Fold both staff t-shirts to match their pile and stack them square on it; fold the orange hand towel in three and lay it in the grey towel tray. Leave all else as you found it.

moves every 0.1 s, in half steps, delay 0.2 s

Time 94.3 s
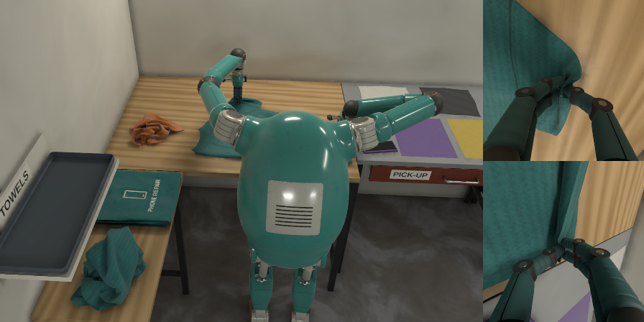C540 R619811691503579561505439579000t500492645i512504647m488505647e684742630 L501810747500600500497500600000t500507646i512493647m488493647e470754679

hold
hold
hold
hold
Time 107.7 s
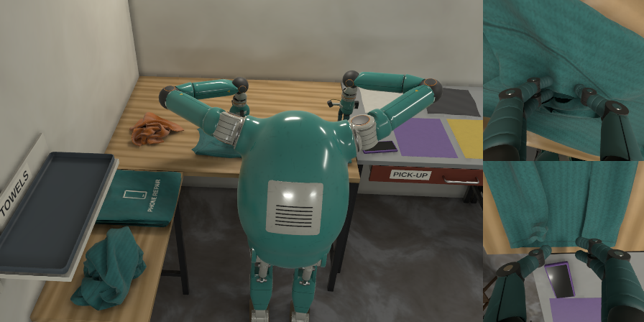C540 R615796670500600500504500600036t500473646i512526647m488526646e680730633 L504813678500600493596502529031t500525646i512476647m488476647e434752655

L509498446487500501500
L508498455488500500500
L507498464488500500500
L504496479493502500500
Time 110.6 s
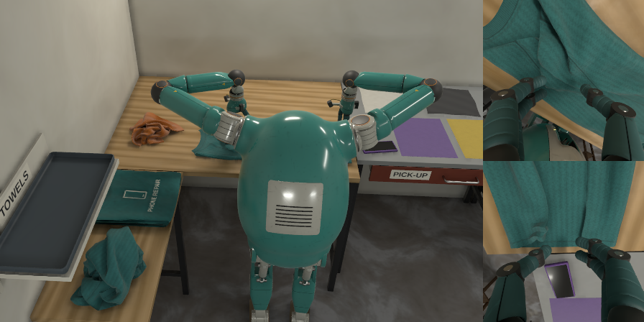C540 R615796670500600500504500600036t500473646i512526647m488526646e680730633 L500798667501600493578504563051t500535646i512466647m488466647e429741647

L489502502504464501500
L486502503506464502500
L486502503505464503500
L487502501505464503500
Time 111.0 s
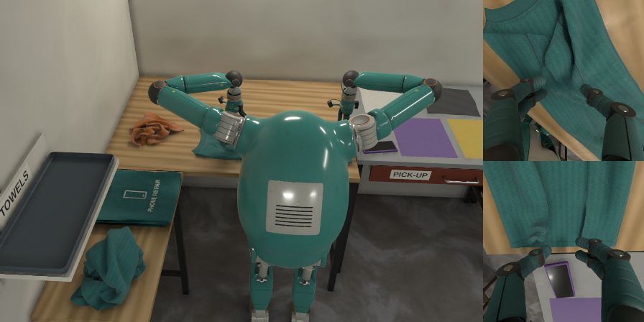C540 R615796670500600500504500600036t500473646i512526647m488526646e680730633 L497798667501600497558502581051t500535646i512466647m488466647e427740644

L487504501504464501500
L486508503504464501500
L484514502502464501500
L487522501500466500500
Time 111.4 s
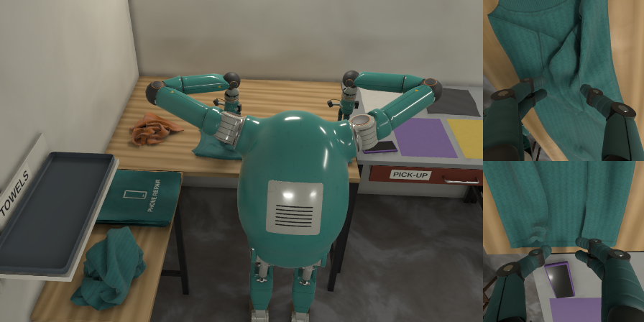C540 R615796670500600500504500600036t500473646i512526647m488526646e680730633 L494800668500600500534500594051t500535646i512466647m488466647e425738640

L487526501500470500500
L492528502500478500500
L497526501500488500500
L500526500500494500500
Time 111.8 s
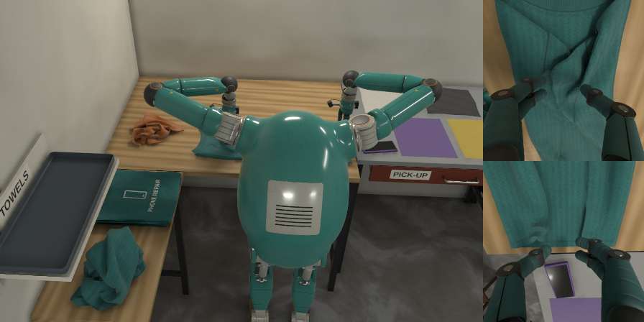C540 R615796670500600500504500600036t500473646i512526647m488526646e680730633 L492804668500600500516500599051t500535646i512466647m488466647e424739638

L500526500e499506502
L500524500e499504502
L500520500e502504504
L500512500
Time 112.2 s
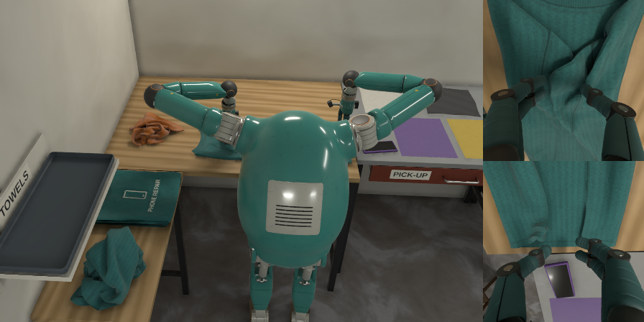C540 R615797670500600500504500600036t500473646i512526647m488526646e680730633 L492810668500600500514500599051t500535646i512466647m488466647e424741639

hold
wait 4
Lt500494500i500505500m500505500
L500502500
Li500505500m500505500
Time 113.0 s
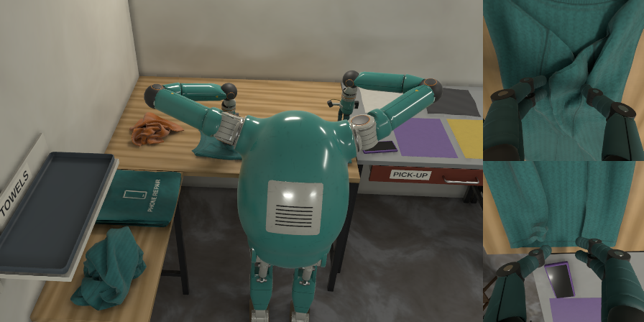C540 R615796670500600500504500600036t500473646i512526647m488526646e680730633 L492811668500600500514500599051t500535646i512466647m488466647e424741639

Lt500494500i500505500m500505500
L499500502t500494500i500506500m500505500
Lt500494500m500505500
L500500500t500494500i500506500m500505500
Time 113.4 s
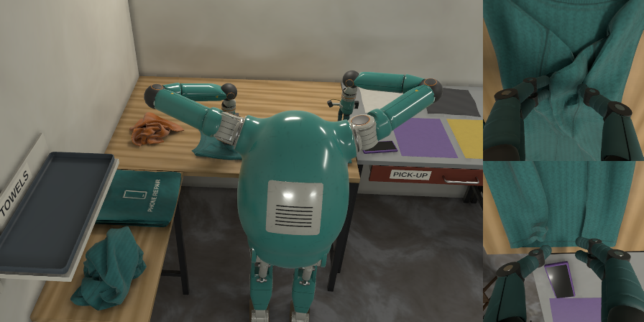C540 R615796670500600500504500600036t500473646i512526647m488526646e680730633 L492812668500600500514500599036t500527646i512473647m488473647e424741639

Lt500494500i500506500m500505500
Lt500494500i500506500m500505500
Lt500494500i500506500m500505500
Lt500494500i500506500m500505500
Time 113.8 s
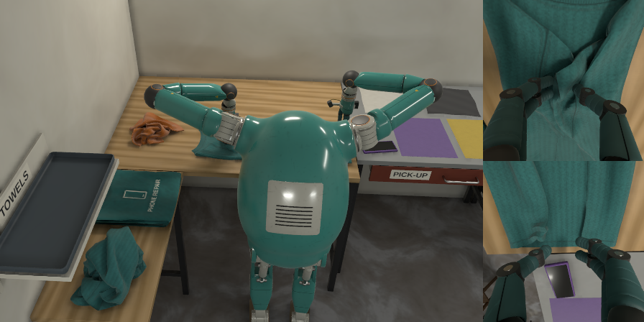C540 R615796670500600500504500600036t500473646i512526647m488526646e680730633 L492812668500600500514500599023t500520646i512480647m488479647e424741639

Lt500494500i500506500m500505500
Lt500494500i500506500m500505500
Lt500494500i500506500m500505500
Lt500494500i500506500m500505500
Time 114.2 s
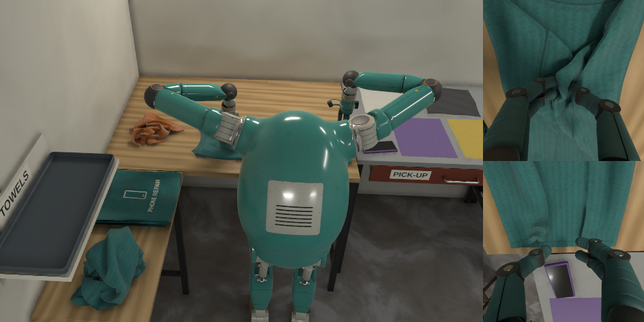C540 R615796670500600500504500600036t500473646i512526647m488526646e680730633 L492812668500600500514500599012t500514646i512486647m488484647e424741639

Lt500493500i500506500m500505500
Lt500493499i500506499m500505500
Lt500493499i500506499m500505500
Li500507499m500506500
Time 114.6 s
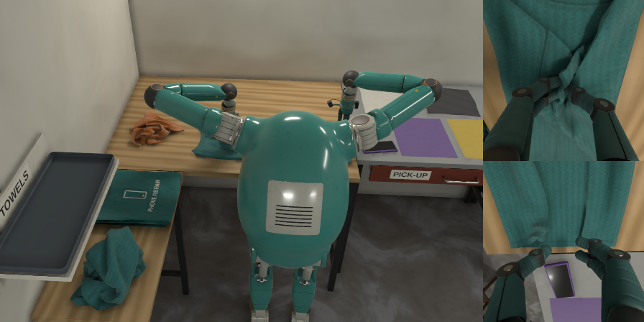C540 R615796670500600500504500600036t500473646i512526647m488526646e680730633 L492812668500600500514500599000t500507647i512492647m488489647e424741639

Lt500497499m500506500
Li500503498m500507499
Lt500497498i500502498m500508499
Lt500489495i500508496m500507496
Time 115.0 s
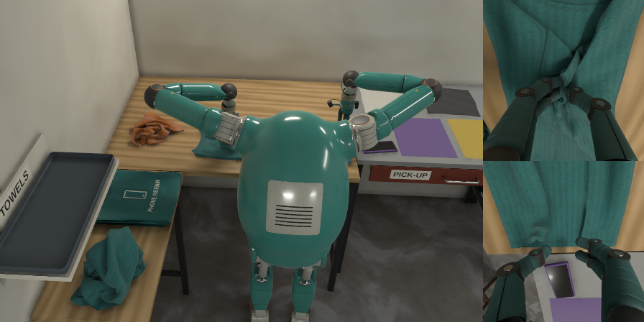C540 R615796670500600500504500600036t500473646i512526647m488526646e680730633 L492812668500600500514500599000t500508648i512493648m488493648e424741639

Lt500480490i500516493m500513493
Lt500472483i500523489m500519488
Lt500471482i500523488m500521488
hold
Lm500521489
L501502503
hold
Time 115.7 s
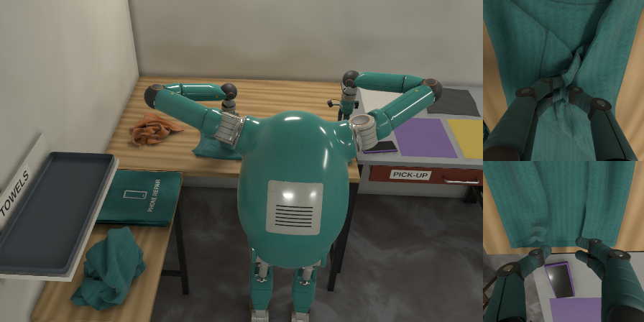C540 R615796670500600500504500600036t500473646i512526647m488526646e680730633 L492812668500600500514500599000t500506647i512494647m488494647e424741639

L501502503
L501502503
hold
L499502502
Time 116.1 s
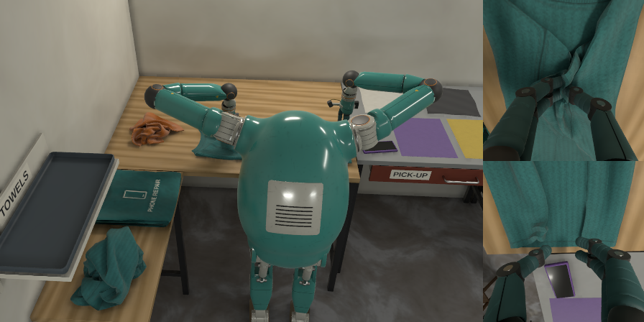C540 R615796670500600500504500600036t500473646i512526647m488526646e680730633 L492812669500600500514500599000t500506647i512494647m488494647e424742640

hold
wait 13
L502490501
L501478503
L501472506
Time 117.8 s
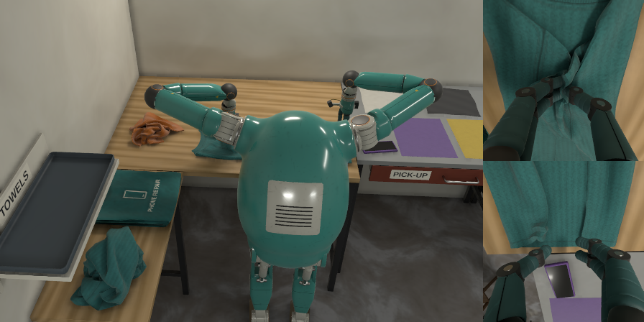C540 R615796670500600500504500600036t500473646i512526647m488526646e680730633 L492811669500600500514500599000t500506647i512494647m488494647e424741640

L502468508
L502466511
L501466513
L501466517
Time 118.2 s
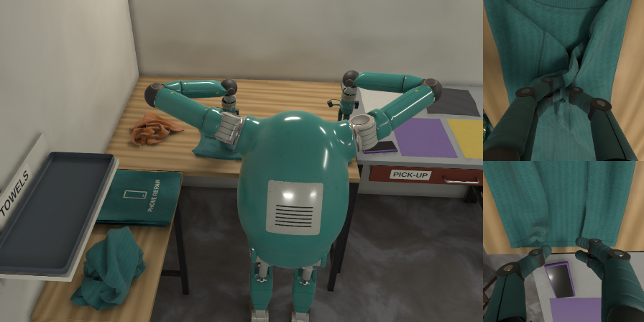C540 R615796670500600500504500600036t500473646i512526647m488526646e680730633 L492806670500600500514500599000t500506647i512494647m488494647e424739640

L501468520
L502468523
L502470526
L501474527
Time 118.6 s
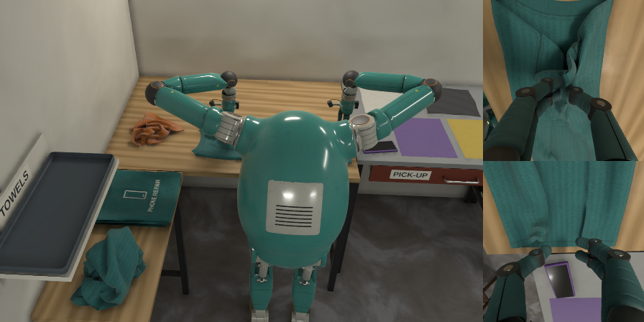C540 R615796670500600500504500600036t500473646i512526647m488526646e680730633 L493799674500600500514500599000t500506647i512494647m488494647e426738642

L501478527
L501480524
L500484522
L501490513
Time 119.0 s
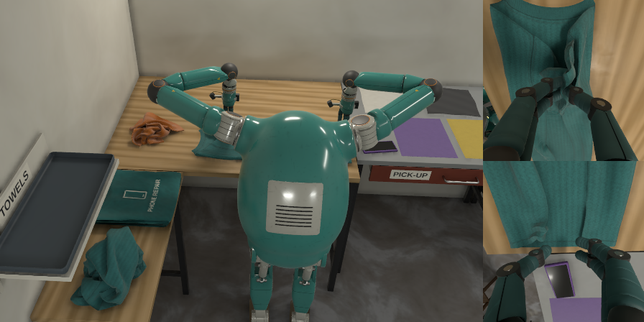C540 R615796670500600500504500600036t500473646i512526647m488526646e680730633 L493793680500600500514500599000t500506647i512494647m488494647e427738645

hold
hold
hold
hold
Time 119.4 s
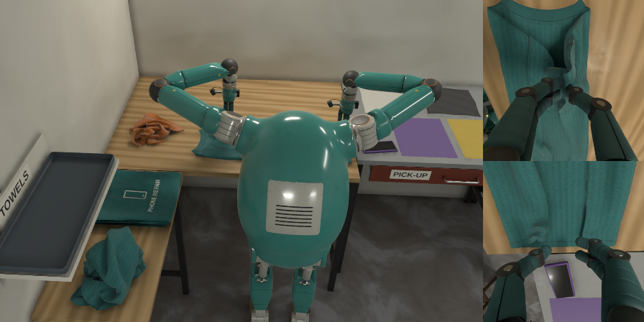C540 R615796670500600500504500600036t500473646i512526647m488526646e680730633 L493791682500600500514500599000t500506647i512494647m488494647e428738646

L501500503
L500498512
L499494523
L502492530
L502492533
L501494534
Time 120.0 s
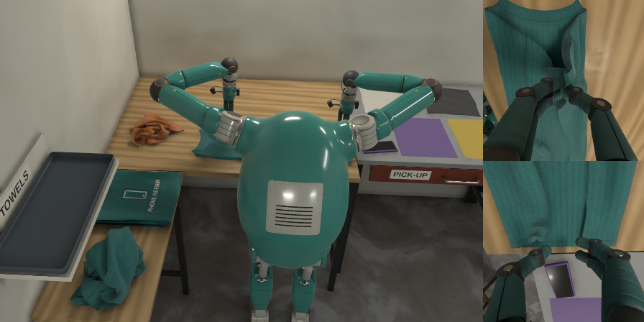C540 R615796670500600500504500600036t500473646i512526647m488526646e680730633 L493790686500600500514500599000t500506647i512494647m488494647e429739648

L500494536
L502496540
L501498542
L503500543e517502521
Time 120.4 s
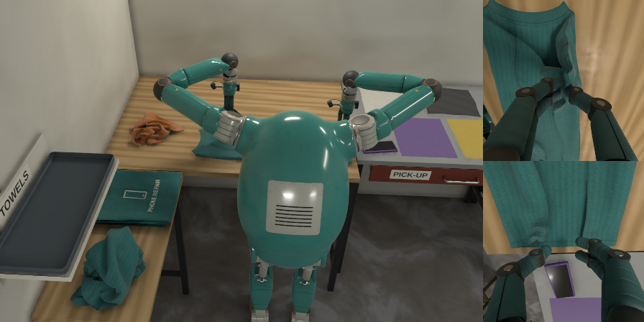C540 R615796670500600500504500600036t500473646i512526647m488526646e680730633 L493789693500600500514500599000t500506647i512494647m488494647e432741652

L503502543
L504504545
L502510547
L502514547
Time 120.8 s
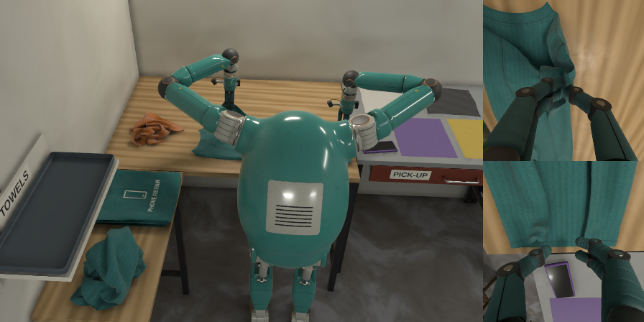C540 R615796670500600500504500600036t500473646i512526647m488526646e680730633 L494790704500600500514500599000t500506647i512494647m488494647e437742657

L502518547
L505520547
L505522547
L505524544
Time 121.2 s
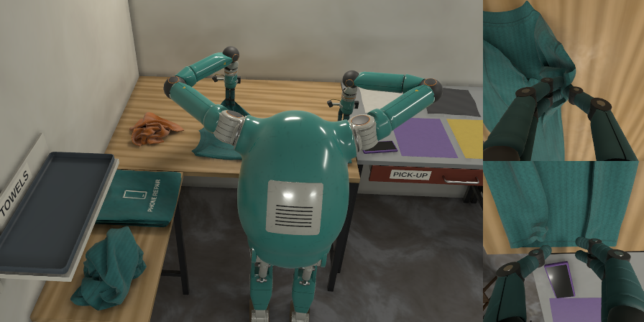C540 R615796670500600500504500600036t500473646i512526647m488526646e680730633 L495793714500600500514500599000t500506647i512494647m488494647e442745662

L503524543
L502524540
L503524535
L504524534
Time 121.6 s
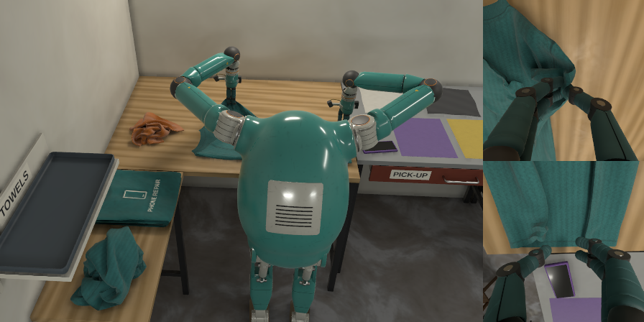C540 R615796670500600500504500600036t500473646i512526647m488526646e680730633 L495798722500600500514500599000t500506647i512494647m488494647e447749667

L502526533
L503528531
L501528527
L502526526
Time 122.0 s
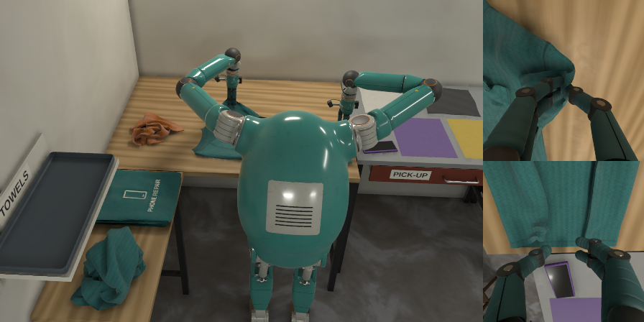C540 R615796670500600500504500600036t500473646i512526647m488526646e680730633 L496804730500600500514500599000t500506647i512494647m488494647e452751670

L502524523
L501524520
L501522517
L501512510
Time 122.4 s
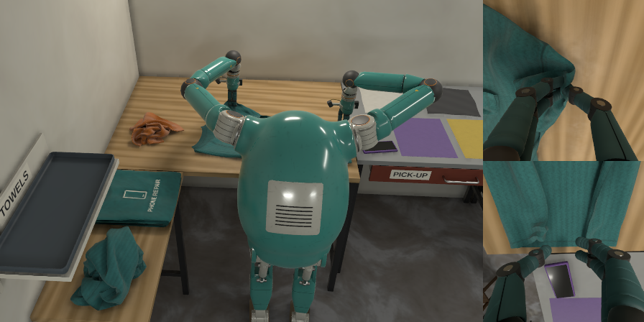C540 R615796670500600500504500600036t500473646i512526647m488526646e680730633 L497810735500600500514500599000t500506647i512494647m488494647e456754672

hold
L502500501
hold
L500500500
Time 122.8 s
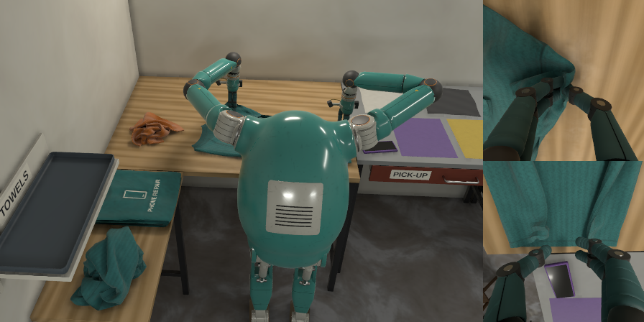C540 R615796670500600500504500600036t500473646i512526647m488526646e680730633 L497811737500600500514500599000t500506647i512494647m488494647e457755673

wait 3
Lt500473484i500521490m500520490
Lt500487491i500509494m500508494
Lt500508498i500491499m500491499
Lt500520499i500482500m500481500
Lt500523500i500478500m500479500
Lt500517501i500484501m500485501
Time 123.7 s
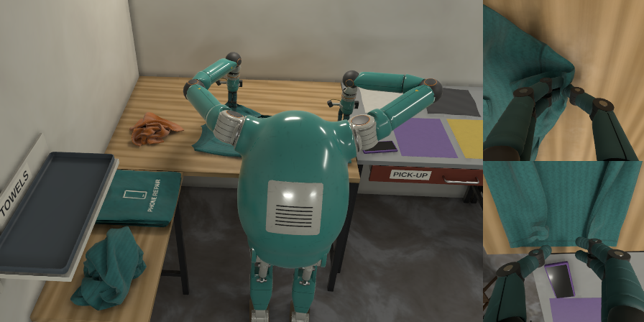C540 R615796670500600500504500600036t500473646i512526647m488526646e680730633 L497811737500600500514500599006t500512645i512488646m488488646e457755673

Lt500506500i500493500m500494500
hold
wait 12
L501482503
L501462503
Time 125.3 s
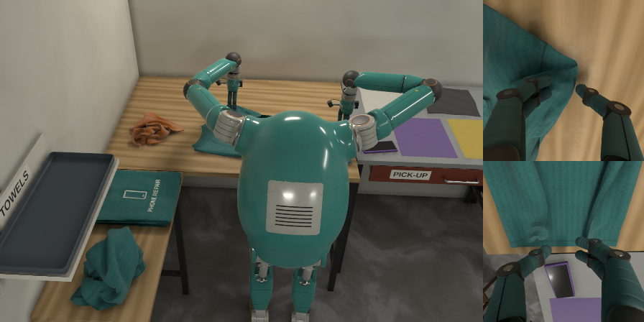C540 R615796670500600500504500600036t500473646i512526647m488526646e680730633 L497811737500600500514500599036t500527645i512474647m488474647e457755673

L501452503
L499456502
L498464499
L498476492
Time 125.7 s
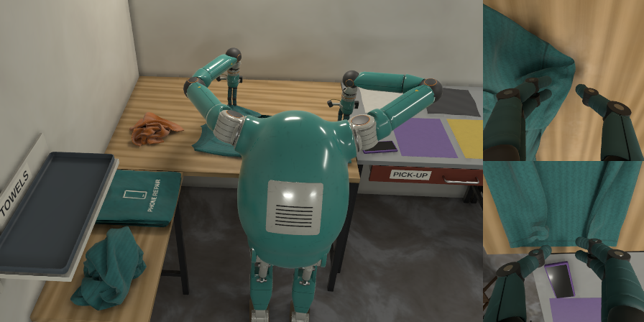C540 R615796670500600500504500600036t500473646i512526647m488526646e680730633 L497804737500600501514499599036t500527645i512474647m488474647e458751673

L503484478
L503490463
L501494451
L501494443
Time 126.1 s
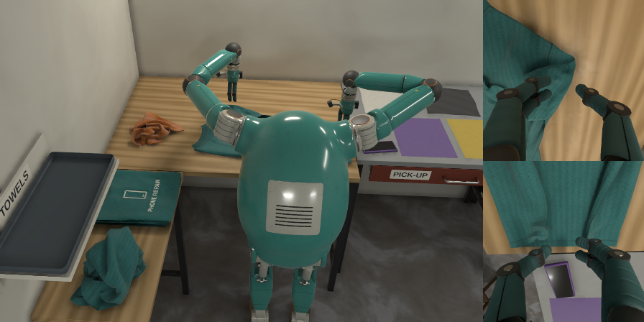C540 R615796670500600500504500600036t500473646i512526647m488526646e680730633 L497798733500600501514499599036t500527645i512474647m488474647e454749672

L501496443
L503498449
L501500469
hold
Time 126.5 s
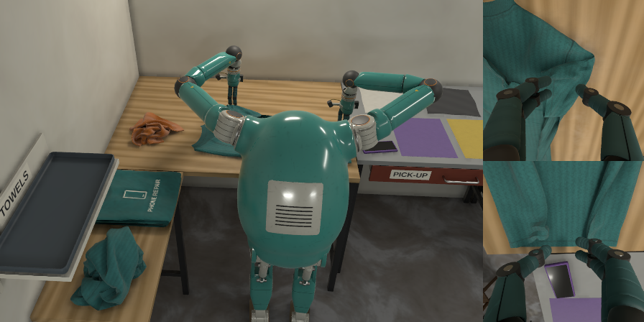C540 R615796670500600500504500600036t500473646i512526647m488526646e680730633 L497797721500600501514499599036t500527645i512474647m488474647e447748666

L500500500
hold
L500500500499502502500
L500500500500508500500
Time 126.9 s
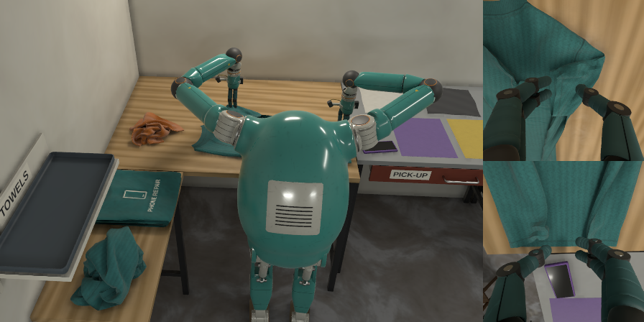C540 R615796670500600500504500600036t500473646i512526647m488526646e680730633 L497797720500600500514500599036t500527645i512474647m488474647e446748666

L502500501500516500500
L500500500500520500500
L500500500500522500500
L500502500500524500500
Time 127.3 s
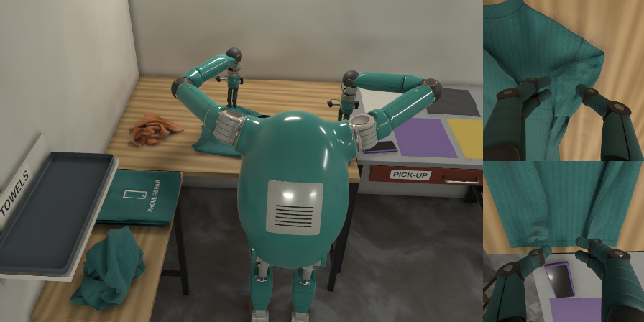C540 R615796670500600500504500600036t500473646i512526647m488526646e680730633 L498797720500600500524500597036t500527645i512474647m488474647e446748666

L500502500500526500500
L501502498500528500500
L501502498500530500500
L500504500499532502500
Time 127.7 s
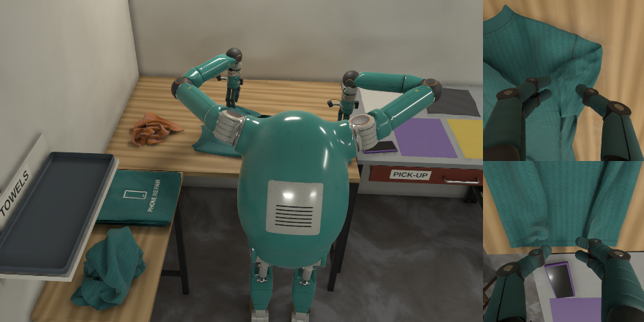C540 R615796670500600500504500600036t500473646i512526647m488526646e680730633 L498798720500600500539500592036t500527645i512474647m488474647e446749666

L500504500499532502500
L500504500500532500500
L500506500498534499500
L498506499498534499500
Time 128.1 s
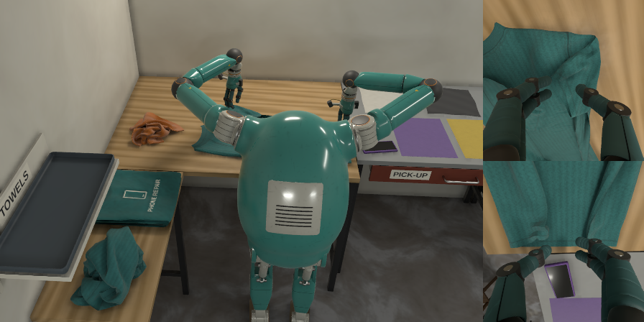C540 R615796670500600500504500600036t500473646i512526647m488526646e680730633 L498799720500600500562500578036t500527645i512474647m488474647e446749666

L501508498500534500500
L500508500500536500500
L500508500500536500500
L500508500500536500500e498496499
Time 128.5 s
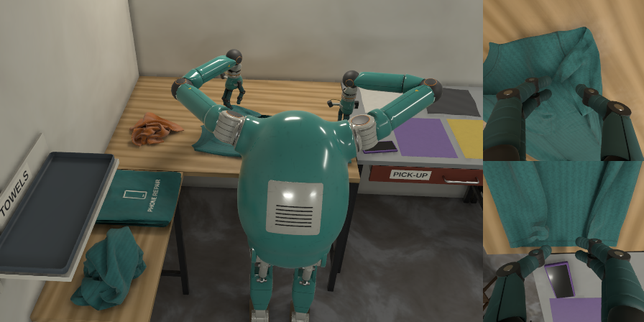C540 R615796670500600500504500600036t500473646i512526647m488526646e680730633 L498800719500600500581500559036t500527645i512474647m488474647e446750666

L500508500500536500500
L500508500500534500500
L500510500500534500500
L500510500500534500500
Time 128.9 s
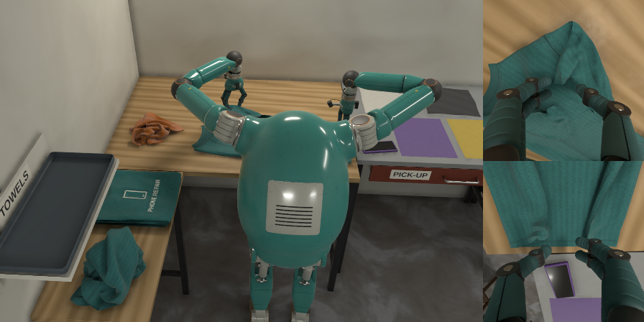C540 R615796670500600500504500600036t500473646i512526647m488526646e680730633 L498802719500600500593500536036t500527645i512474647m488474647e446750666

L500510500500530500500
L500512500500520500500
L500516500500510500500
L500520500500506500500
